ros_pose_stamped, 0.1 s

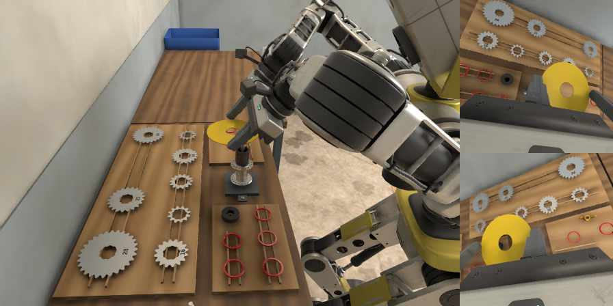R 463 -82 174, 60 23 -77, 21 -97 -12, 0. L 431 62 176, 64 5 -77, 23 -97 13, 0. Base. Camera 338 640 554, 14 -81 -57, -98 -18 1
right_pose: {position: {x: 0.4627, y: -0.0815, z: 0.1740}, orientation: {x: -0.936, y: -0.082, z: -0.329, w: 0.094}}
right_gripper: {position: 0.0000}
left_pose: {position: {x: 0.4311, y: 0.0620, z: 0.1762}, orientation: {x: 0.932, y: 0.130, z: 0.338, w: 0.022}}
left_gripper: {position: 0.0000}
base: {forward: 0.0000, left: 0.0000, turn_left: 0.000}

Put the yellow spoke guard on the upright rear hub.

right_pose: {position: {x: 0.4369, y: -0.0749, z: 0.1715}, orientation: {x: -0.936, y: -0.085, z: -0.326, w: 0.102}}
left_pose: {position: {x: 0.4072, y: 0.0612, z: 0.1748}, orientation: {x: 0.932, y: 0.129, z: 0.337, w: 0.029}}
